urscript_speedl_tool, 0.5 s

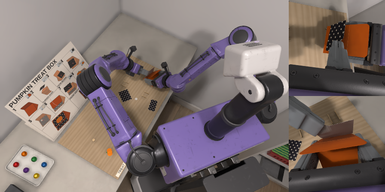R 122 981 639, -52 64 57, 74 0 67, 77. L 78 945 642, 71 69 15, 60 -47 -65, 0. Base. Camera 1074, 7 88 46, 100 -8 0

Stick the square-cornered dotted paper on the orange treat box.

speedl(in_tool([-0.001, -0.001, -0.001, 0.00, 0.00, 0.00]), a=5) # right
rq_move(63) # right
speedl(in_tool([-0.011, 0.005, 0.016, -0.06, -0.08, -0.07]), a=5) # left
rq_move(255) # left
set_base([0.000, 0.000, 0.000])
